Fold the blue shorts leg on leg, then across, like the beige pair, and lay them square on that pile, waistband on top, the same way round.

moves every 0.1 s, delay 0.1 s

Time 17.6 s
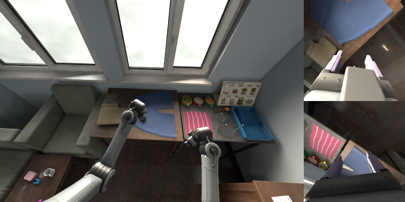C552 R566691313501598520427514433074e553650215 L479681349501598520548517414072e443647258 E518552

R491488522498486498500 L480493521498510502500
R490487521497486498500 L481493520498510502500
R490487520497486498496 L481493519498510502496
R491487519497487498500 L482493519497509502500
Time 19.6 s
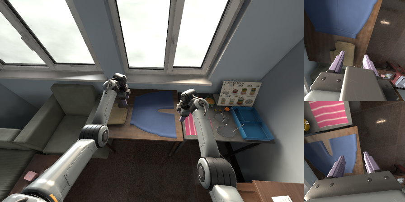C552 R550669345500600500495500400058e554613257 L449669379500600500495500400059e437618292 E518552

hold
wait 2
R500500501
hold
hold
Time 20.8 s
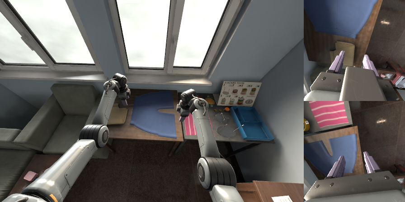C552 R550670346500600500495500400058e554612257 L449670379500600500495500400059e437618291 E518552

R500516500e500516500 L500516500e500516500
R500519500e500518500 L500519500e500518500
R500523500e501519500 L500523500e499519500
R500525500e501519500 L500524500e499520500
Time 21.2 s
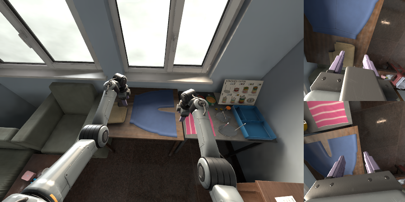C552 R550670345500600500495500400058e554612257 L449670379500600500495500400059e437618291 E518552

R500521500e500519500 L500521500e500520500
R500518500e500519500 L500519500e500519500
R500518500e500519500 L500518500e500519500
R501519500e500519500 L500519500e500519500
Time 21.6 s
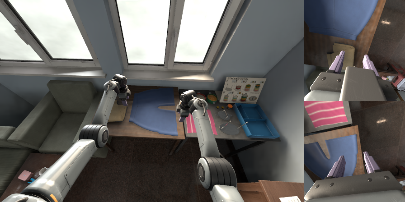C552 R550671345500600500495500400058e554612257 L449671379500600500495500400059e437618291 E518552

R501519500e500519500 L500519500e500519500
R500519500e500519500 L500520500e500519500
R500519500e500519500 L500519500e500519500
R500519500e500519500 L500518500e500519500
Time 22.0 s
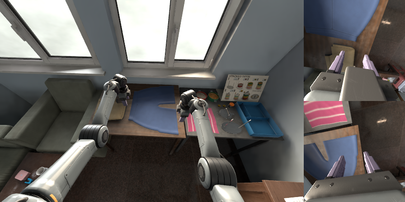C552 R550671345500600500495500400058e554612257 L449671379500600500495500400059e437618291 E518552

R500518500e500519500 L500518500e500519500
R500518500e500519500 L500518500e500519500
R500519500e500519500 L500519500e500519500
R500519500e500519500 L500519500e500519500
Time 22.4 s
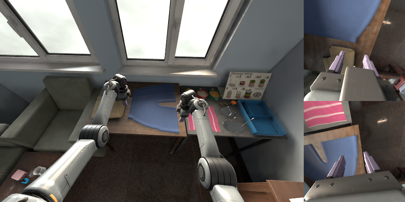C552 R550671345500600500495500400058e554612257 L449671379500600500495500400059e437618291 E518552

R500519500e500519500 L500519500e500519500
R500519500e500519500 L500519500e500519500
R500519500e500519500 L500519500e500519500
R500519500e500519500 L500519500e500519500
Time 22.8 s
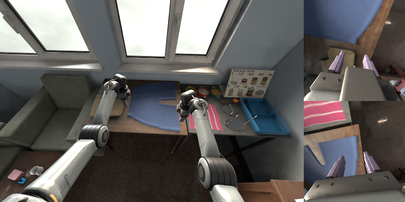C552 R550671345500600500495500400058e554612257 L449671379500600500495500400059e437618291 E518552

R500519500e500519500 L500519500e500519500
R500518500e500519500 L500519500e500519500
R500518500e500519500 L500518500e500519500
R500518500e499519500 L500518500e500519500
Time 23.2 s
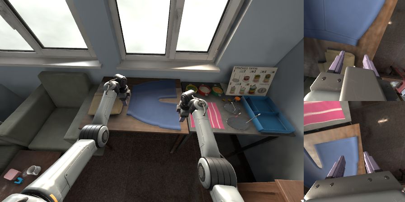C552 R550671345500600500495500400058e554612257 L449671379500600500495500400059e437618291 E518552

R500520500e500519500 L500519500e500519500
R500519500e500519500 L500519500e500519500
R500519500e500519500 L500520500e500519500
R500518500e500519500 L500518500e500519500
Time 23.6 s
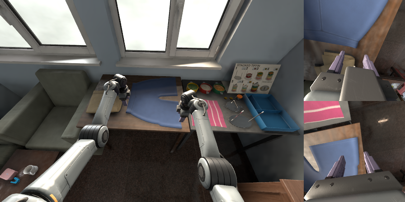C552 R550671345500600500495500400058e554612257 L449671379500600500495500400059e437618291 E518552

R500518500e500519500 L500518500e500519500
R500519500e500519500 L500519500e500519500
R500519500e500519500 L500519500e500519500
R500520500e500519500 L500520500e500519500
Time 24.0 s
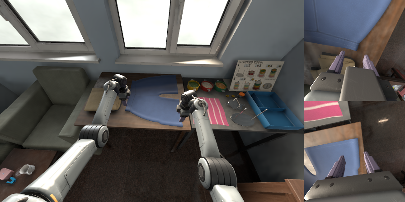C552 R550671345500600500495500400058e554612257 L449671379500600500495500400059e437618291 E518552

R500519500e500519500 L500519500e500519500
R500518500e500519500 L500518500e500519500
R500518500e500519500 L500518500e500519500
R500517500e499519500 L500517500e501519500
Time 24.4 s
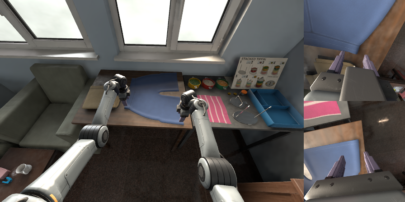C552 R550671345500600500495500400058e554612257 L449671379500600500495500400059e437618291 E518552

R500514500e499519500 L500514500e501518500
R500510500e499515501 L500511500e501515501
R500507500e500509501 L500506500e501509501
Re500503500 Le500503500
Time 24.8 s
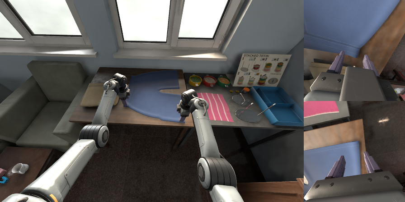C552 R550669345500600500495500400058e554612257 L449669379500600500495500400059e437618292 E518552

hold
hold
L500502500
hold
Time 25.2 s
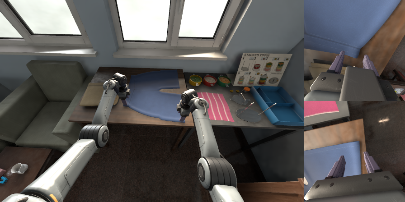C552 R550669345500600500495500400058e554612257 L449669379500600500495500400059e437618291 E518552

R500501500
R500504501 L500504500
R501508501 L500508500
R502511500 L499512499
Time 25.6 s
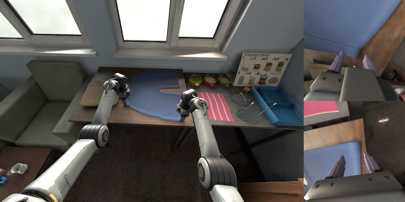C552 R550670346500600500495500400058e554612257 L449670380500600500495500400059e437618292 E518552

R502513500 L499513499500500501500
R502514500 L500514499
R502513500 L500513500
R502511500 L500511500
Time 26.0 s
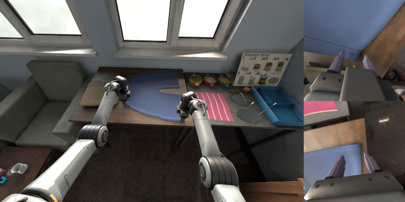C552 R551675346500600500495500400058e555611258 L449675379499600500495500400059e436618291 E518552

R501509501 L500509500
R501505501 L500505499
L500502500
hold
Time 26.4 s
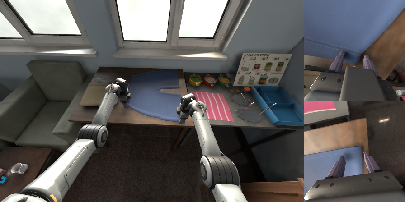C552 R552679346500600500495500400058e555610258 L449679379499600500495500400059e436618291 E518552

hold
hold
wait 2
R500501500 L500502500
R500502500 L500503500
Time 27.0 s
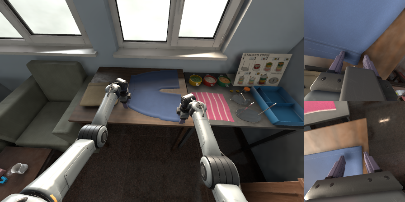C552 R552679346500600500495500400058e555610258 L449679379499600500495500400059e436618291 E518552

R500502500 L499503500
R500502500 L499503500
L500504500
R500502500 L500504500
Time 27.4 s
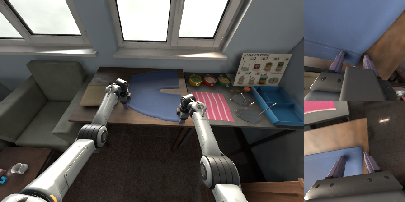C552 R552680346500600500495500400058e555610258 L448681379499600500495500400059e435618291 E518552

R500503500
R500503500 L500503499
R500502500 L500504499
R499502499
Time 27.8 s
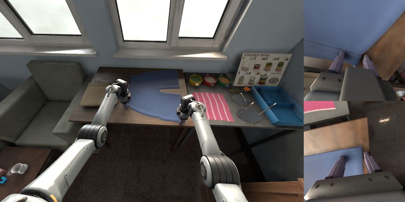C552 R552681346500600500495500400058e555610258 L449681379499600501495501400059e435618291 E518552

hold
R500503499
hold
hold
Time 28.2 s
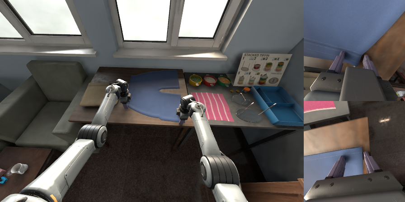C552 R552681346500600501495501400057e555610258 L449681380499600501495501400059e435618291 E518552

hold
R500503498
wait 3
R500503498499500500495 L500504498499500500493
hold
hold
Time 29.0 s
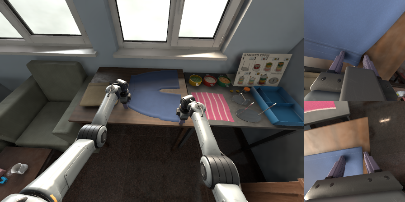C552 R552681346500600501495501400057e555610258 L449681380500600501495501400059e435618291 E518552

L500503497
hold
R500504497 L500504497
R500504497499500500490 L500505497499500500491
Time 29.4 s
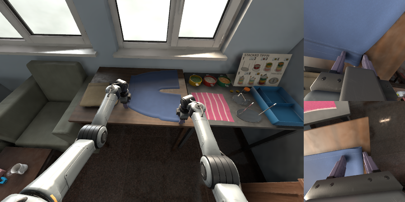C552 R552681346500600501495501400052e555610258 L449681380500600501495501400052e435618291 E518552

R500504497499500500490
R500504496499500500504 L499505495498500500503
hold
hold
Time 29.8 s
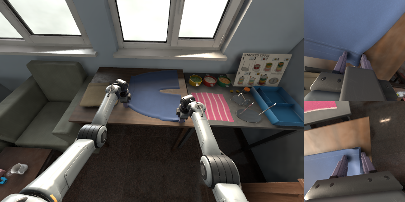C552 R552681347500600501495501400042e555610258 L449681380500600501495501400044e435618291 E518552

R500505495
hold
hold
R500504496498500500490 L500505496499500500490
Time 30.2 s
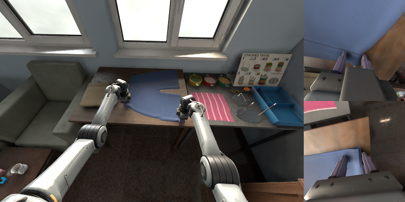C552 R552681346500600501495501400047e555610258 L449681380500600501495501400047e435618291 E518552

R500504496498500500490 L500505496499500500490
R500505497499500500490 L500505496499500501490
R500505496499500500496 L499505496
R500504495499500500504 L499505495498500500504
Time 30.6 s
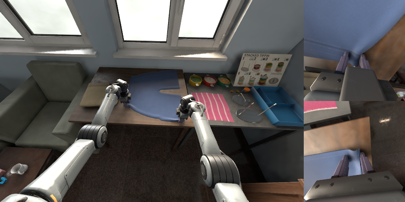C552 R552681347500600501495501400037e555609259 L449681380499600501495501400037e435618291 E518552

hold
R500504496499500500490 L499505496499500500493
R500504496499500500490 L500505497499500500490
R500504496499500500490 L500505496499500500490
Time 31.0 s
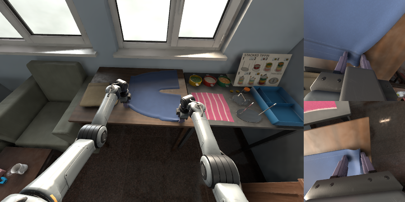C552 R552681346500600501496501400041e555609259 L449681380500600501495501400041e435618291 E518552

L499505496499500500490
L499505496
R500505495499500500503 L499504496498500501504
R500505496499500500497 L499504496498500501497
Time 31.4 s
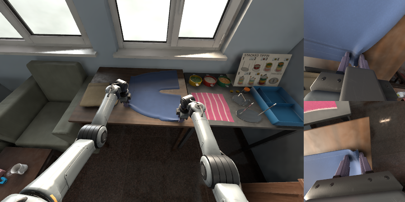C552 R552681347500600501496501400031e555610258 L449681380500600501495501400035e435618291 E518552

R500504496
hold
hold
L500505496
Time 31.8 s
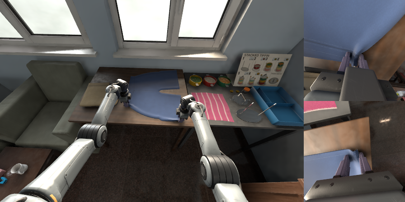C552 R552681347500600501496501400029e555610258 L449681380500600500495500400028e435618292 E518552

hold
R500504496499500500492 L499505496499500500492
hold
hold
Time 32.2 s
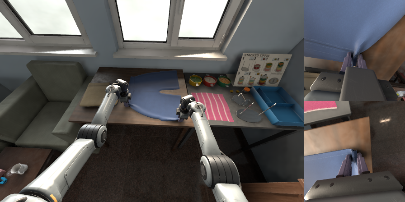C552 R552681347500600501496501400021e555610258 L449681380500600501495501400021e435618292 E518552

hold
R500505495498500500494 L499505496499500500495
hold
L499506495
R500504495
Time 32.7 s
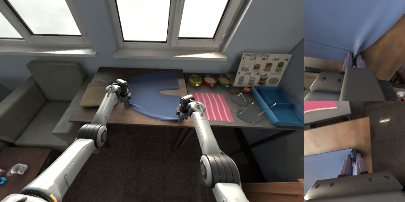C552 R552681347500600500496500400016e555609259 L449681380500600501495501400017e435618292 E518552

R500504495499500500494 L499506495499500501493
hold
R500505496
L499506495
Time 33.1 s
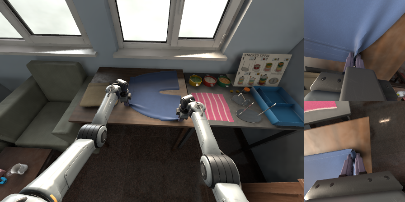C552 R552681346500600500496500400012e555609259 L449681380500600501495501400011e435618291 E518552

R500504496499500500494 L499506495498499500496
R500504496499500500494
L499506495499500500500
hold
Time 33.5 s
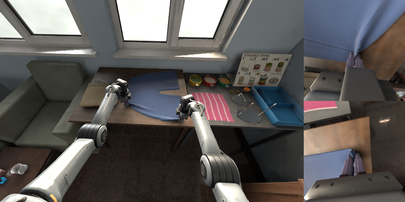C552 R552681346500600500496500400010e555609259 L449681380500600501496501400007e435617292 E518552

R500504496500501500495
L499505495
R501504496
L499506495
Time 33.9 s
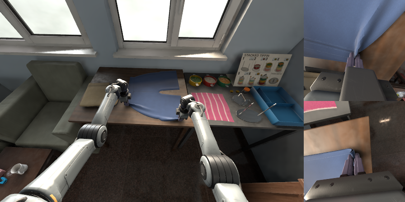C552 R551681347500600501495501400007e555609258 L449681380500600501496501400007e435618292 E518552

R501504496
hold
L499505495
hold
R501503496
hold
R501504496 L499506496
R501504496499500500500
L499505496
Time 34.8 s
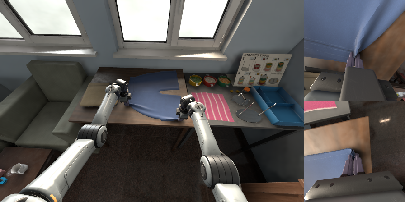C552 R551681346500600501496501400007e555610258 L449681380500600501495501400006e435618291 E518552

hold
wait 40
Re499502499
Re496507497
Re494511496
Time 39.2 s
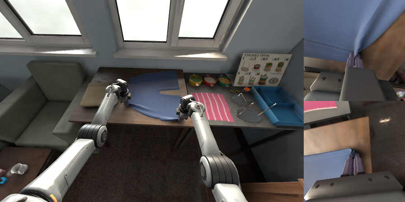C552 R552681346500600501496501400007e555610258 L449681380500600501496501400006e435618292 E518552

Re494510496
Re493509497
L499504496
R501501496 L499503494
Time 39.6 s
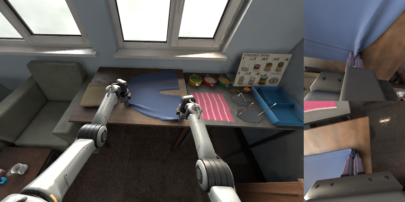C552 R551681346500600501496501400007e552614256 L449681380500600501495501400006e435618292 E518552

R501497494501501500500 L499501493500500501500
R501493492502501500500 L499499492502500501500
R500492491503500500500 L499497492503500500500
R500489492503500500500 L500495492503500500500
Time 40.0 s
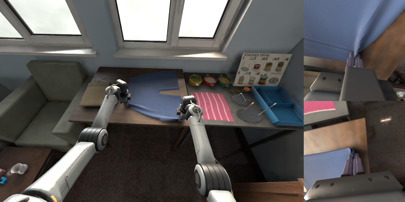C552 R551678344500600503495503400005e552619253 L448680378499600503496503400006e435621289 E518552

R500488492503500500500 L500493492503500500500
R501487491504500499500 L499493491504500500500
R500488489504500499500 L499494489504500500500
R499488488504500500500 L499494487504500500500
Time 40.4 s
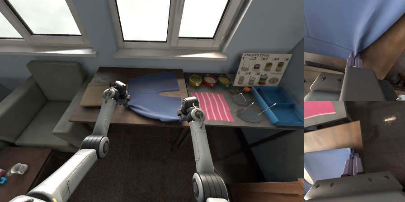C552 R552673341501600509496509401005e551627247 L448677374500600508496508400006e436629283 E518552

R500487488505500500500 L499493487504500500500
R500486488505500500500 L499493486505500500500
R499486486505501500490 L499493485505500500500
R499487485505501499500 L499493484505500500500
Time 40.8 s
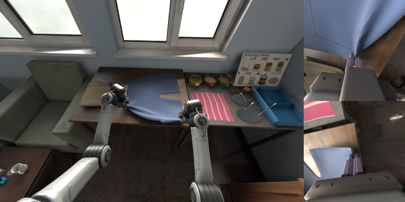C552 R551667335500599517495517402004e549635240 L448674368500599516495516401006e438637275 E518552

R499487484505500499500e500515481 L499493484505500500500
R500487484506500500500 L499494483505500500500
R500487483506500500500 L499494482505500499500
R500488483505500499500 L499494481505500499500
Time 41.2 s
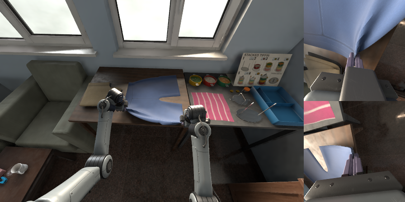C552 R551661328501597526495526404004e549641232 L448671360500597523496523403006e440643266 E518552

R499488483505500499500 L499494481505500500490
R499489483506500499500 L499494482505500500500
R499489482506500500500 L499495481506500500500
R500490481506500500500 L499495480506500500500
